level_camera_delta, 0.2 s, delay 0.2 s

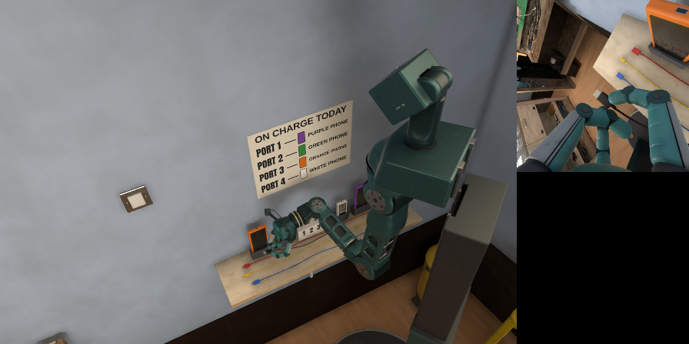R -101 1112 844, -61 75 -25, 68 66 32, 26, tips 0 30 107, 16 9 138, -14 8 138. Base. Camera 1285, -8 65 76, 99 12 0

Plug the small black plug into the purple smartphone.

R519406518496498512485t500500500i488493492m511493492
